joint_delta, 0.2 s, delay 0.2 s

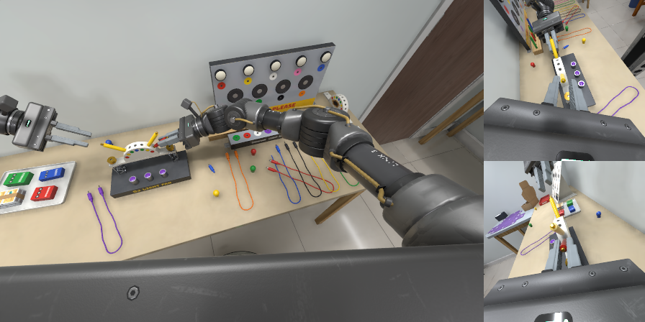R joints 67 -3 -91 57 -21 32 63, 526 240 140, -18 95 -26, 98 15 -15, 11. L joints 81 73 -82 85 -69 48 1, 480 422 219, 6 -80 -60, -93 16 -32, 20. Torso joints 758. Base. Camera 120 -4 640, 54 -2 -84, -4 -100 0

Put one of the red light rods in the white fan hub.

R496487498481502505496515 L500500500499499501499500 B500500500
